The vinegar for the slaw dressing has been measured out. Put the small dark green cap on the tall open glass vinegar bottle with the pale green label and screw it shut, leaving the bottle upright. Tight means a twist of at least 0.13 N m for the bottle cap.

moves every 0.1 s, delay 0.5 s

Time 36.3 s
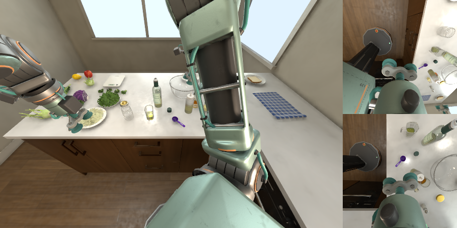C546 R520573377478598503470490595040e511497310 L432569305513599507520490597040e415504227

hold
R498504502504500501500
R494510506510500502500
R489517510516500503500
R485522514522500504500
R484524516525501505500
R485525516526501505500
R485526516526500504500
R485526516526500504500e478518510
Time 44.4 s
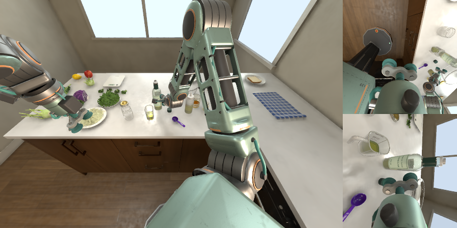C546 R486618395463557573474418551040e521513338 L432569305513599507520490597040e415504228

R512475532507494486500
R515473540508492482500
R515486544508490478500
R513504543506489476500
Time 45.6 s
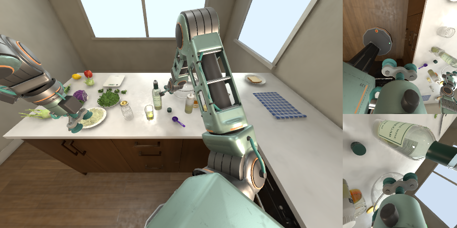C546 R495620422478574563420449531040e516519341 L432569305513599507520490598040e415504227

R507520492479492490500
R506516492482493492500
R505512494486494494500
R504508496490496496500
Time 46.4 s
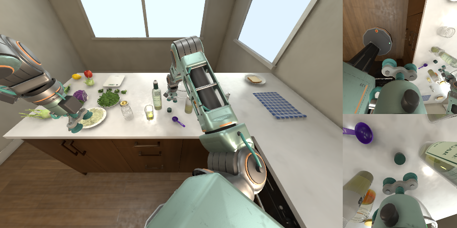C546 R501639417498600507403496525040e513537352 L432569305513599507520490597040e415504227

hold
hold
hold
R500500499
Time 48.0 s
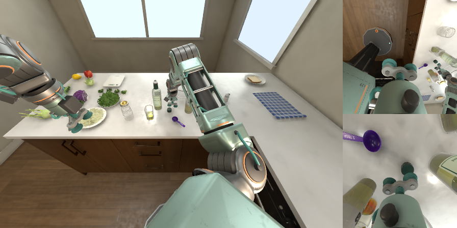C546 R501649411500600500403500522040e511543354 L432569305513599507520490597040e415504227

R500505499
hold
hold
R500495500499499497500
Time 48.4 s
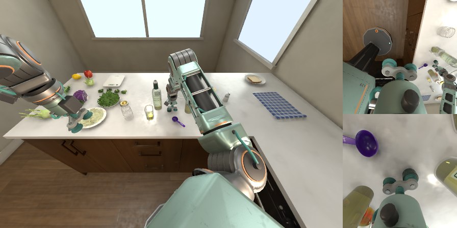C546 R501654411499600500403499522000e511546355 L432569305513599507520490597040e415504227

R500483500499496496500
R500468500499486497500
R500459499499475497500e489477486
R500457499499468497500e487478484
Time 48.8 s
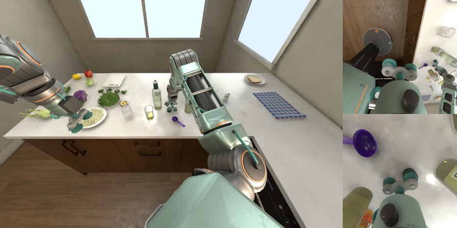C546 R501655411497600501403497522000e512546356 L432569305513599507520490597040e415504228

R500460500500464497500
R500462501500462497500
R500463501500461497500 L500500501
R500463501500461497500
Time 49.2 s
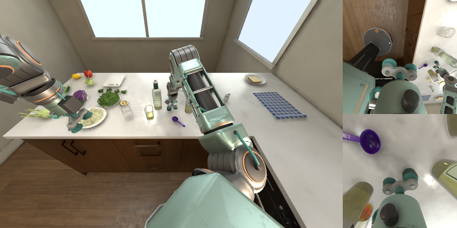C546 R501646410497600501400497509000e511538352 L432569305513599507520490598040e415504227

R500463500501462497500
R500463500502462498500
R500463500502462498500
R500463501502462498500
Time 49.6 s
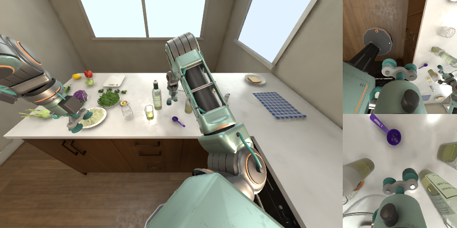C546 R501629411497600500410497457000e508530347 L432569305513599507520490597040e415504227

R499463501502462499500
R498464501502462499500
R494467501502461500500
R484476502502461500500
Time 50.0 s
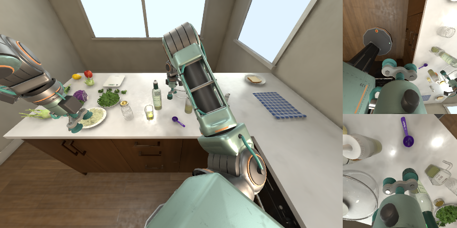C546 R501613411498600499446498416000e508525342 L432568305513599507520490597040e415504227

R474485503502462501500
R467491504502462501500
R463493505502462502500
R459493505502463502500
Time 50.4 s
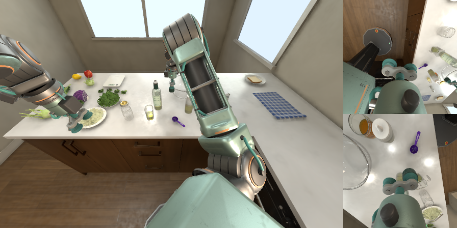C546 R501598411500600498500498400000e509521340 L432569305513599507520490597040e415504227

R456494504502466503500
R456498504502477503500
R459501505502488503500
R467501505
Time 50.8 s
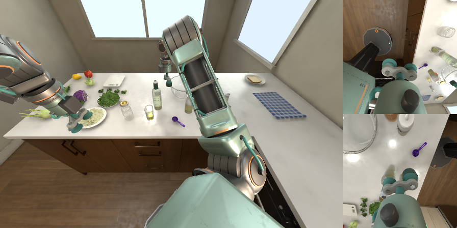C546 R490591411502600498553497416000e507525343 L432569305513599507520490597040e415504227

R476501504
R485500503
R491500502
hold
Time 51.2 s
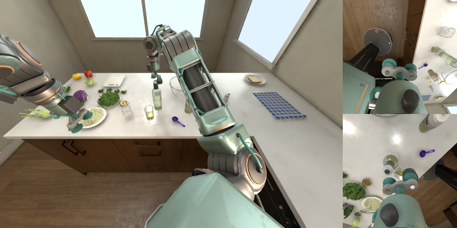C546 R472589413503600498583497444000e506535348 L432568305513599507520490597040e415504227

R498499502502500503500
R499499502502500504500
R499499502503500504500
hold
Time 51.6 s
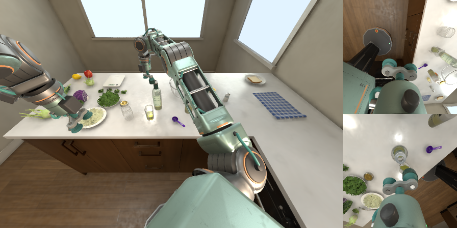C546 R463590413502600498584497446000e505539350 L432569305513599507520490597040e415504227

hold
R504501513
R509503524
R512506528
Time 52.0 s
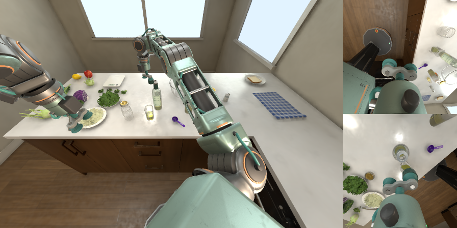C546 R463590413501600499584499446000e505539350 L432569305513599507520490597040e415504227

R510507525
R505506516
R501505506
R499505501
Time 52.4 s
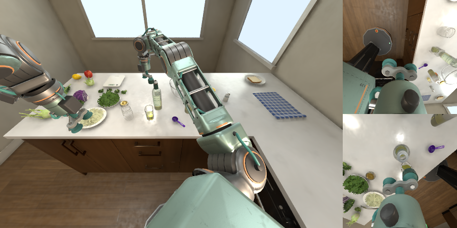C546 R464590416501600500584499446000e507543353 L432568305513599507520490597040e415504228

R499506501
R499506502
R499505503
hold
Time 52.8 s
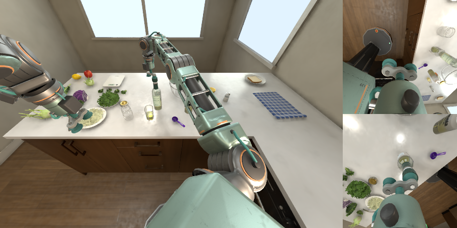C546 R467593424500600499584499445000e508550355 L432569305513599507520490598040e415504227

R499500502502500503500
hold
hold
hold
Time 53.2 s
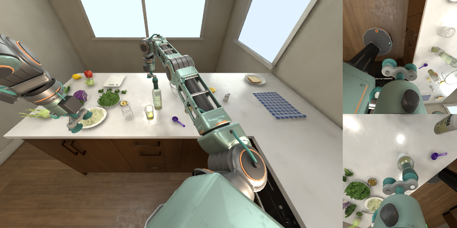C546 R467595424501600500584500446000e508551356 L432569305513599507520490597040e415504227

hold
R499500503
R498499504
hold
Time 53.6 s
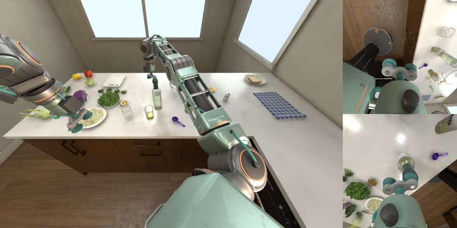C546 R467596424500600500584500445000e508550356 L432568305513599507520490597040e415504227

hold
R499501503
R499503503
R499506503502501503500
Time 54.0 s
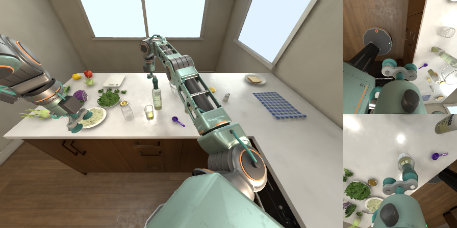C546 R467596424500600500584500445000e508551356 L432569305513599507520490597040e415504227

R501506504502510503500
R502508506501522503500
R504510509501534502500
R506511510501543502500
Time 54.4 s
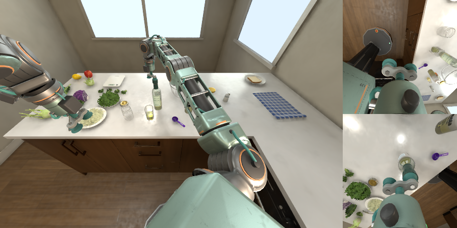C546 R467596424500600500584500445000e508552356 L432569305513599507520490597040e415504227

R508511509502547502500
R509511507502548502500
R510511505502549501500
R509510503502549501500
